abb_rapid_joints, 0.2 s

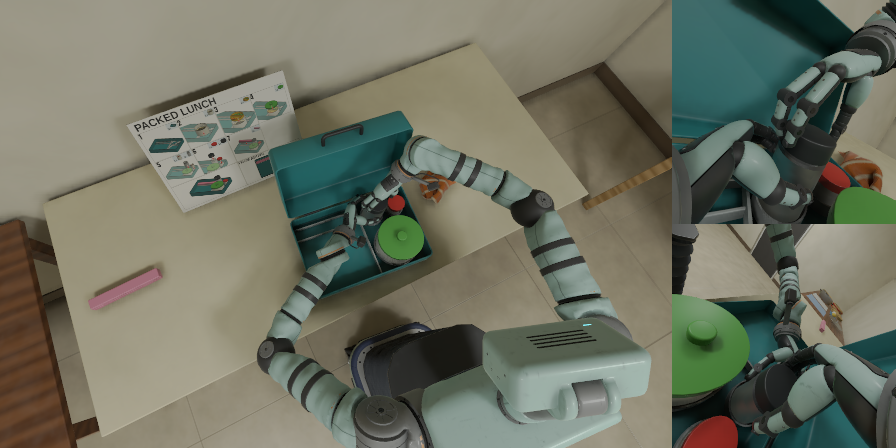R joints 93 32 -67 60 139 -83 -36, 588 10 894, 0 1 -100, -19 98 1, 69, tips 13 -1 105, 18 80 105, 3 81 105. L joints 51 45 -50 96 40 -15 97, 593 26 846, 7 -92 -38, -99 -4 -10, 53, tips 13 -4 105, 18 -70 105, 3 -69 105. Torso joints 172. Base. Camera 286 297 1823, 29 -15 -95, -33 -94 5
T_ROB_R: MoveAbsJ [93.4,31.7,-67.3,59.8,139.4,-82.8,-36.4], vmax, fine, tool0;
T_ROB_R: g_MoveTo 69.2;
T_ROB_R: Set_thumb [12.9,-1.1,104.6];
T_ROB_R: Set_index [17.6,80.3,105.3];
T_ROB_R: Set_middle [3.3,81.0,105.2];
T_ROB_L: MoveAbsJ [51.2,44.9,-50.2,96.2,39.9,-15.4,97.3], vmax, fine, tool0;
T_ROB_L: g_MoveTo 53.2;
T_ROB_L: Set_thumb [12.9,-3.7,104.6];
T_ROB_L: Set_index [18.2,-70.3,105.3];
T_ROB_L: Set_middle [3.2,-68.6,105.3];
Set_torso [171.7];
Set_base [0.0,0.0,0.0];

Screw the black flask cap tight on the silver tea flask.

T_ROB_R: MoveAbsJ [93.4,31.7,-67.3,59.9,139.3,-82.8,-36.2], vmax, fine, tool0;
T_ROB_R: g_MoveTo 64.7;
T_ROB_R: Set_thumb [12.8,3.5,104.6];
T_ROB_R: Set_index [18.5,80.3,105.4];
T_ROB_R: Set_middle [3.3,81.6,105.5];
T_ROB_L: MoveAbsJ [51.3,44.9,-50.2,96.2,39.9,-15.2,97.2], vmax, fine, tool0;
T_ROB_L: g_MoveTo 38.2;
T_ROB_L: Set_thumb [14.7,-40.3,97.5];
T_ROB_L: Set_index [17.4,-47.5,101.2];
T_ROB_L: Set_middle [3.4,-55.0,102.5];
Set_base [0.0,-0.2,0.0];
